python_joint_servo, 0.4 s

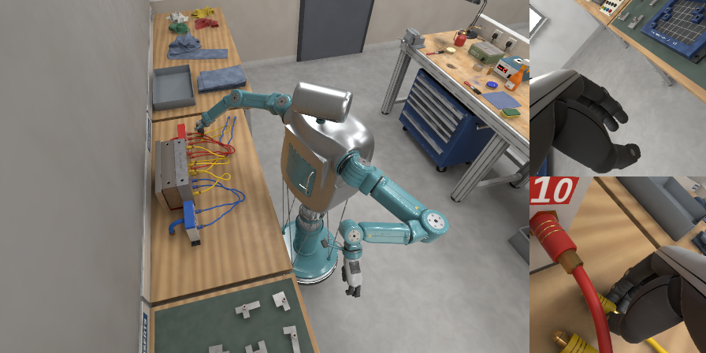R joints 63 70 -119 42 75 -27 97, 323 -787 14, 10 -2 -99, 1 -100 2, 10, tips 15 34 124, 21 59 126, 5 58 124. L joints 118 111 -114 140 47 -101 95, 274 507 236, 0 0 -100, -34 -94 0, 28, tips 15 -25 124, 21 -69 125, 4 -69 125. Torso joints 404. Base. Camera 712 700 1305, -32 -56 -76, -85 52 -2
right.servo_j([1.106, 1.230, -2.069, 0.738, 1.310, -0.474, 1.685])
right.gripper.move(0.010)
right.move_thumb(0.015, 0.034, 0.124)
right.move_index(0.021, 0.059, 0.126)
right.move_middle(0.005, 0.058, 0.124)
left.servo_j([2.055, 1.931, -1.997, 2.448, 0.813, -1.763, 1.667])
left.gripper.move(0.028)
left.move_thumb(0.015, -0.025, 0.124)
left.move_index(0.021, -0.069, 0.125)
left.move_middle(0.004, -0.069, 0.125)
torso.move(0.404)
base.move(0.000, 0.000, 0.000)

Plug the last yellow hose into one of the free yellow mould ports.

right.servo_j([1.122, 1.291, -2.060, 0.785, 1.293, -0.470, 1.663])
right.gripper.move(0.000)
right.move_thumb(0.020, 0.073, 0.104)
right.move_index(0.019, 0.032, 0.113)
right.move_middle(0.005, 0.045, 0.118)
left.move_index(0.021, -0.068, 0.125)
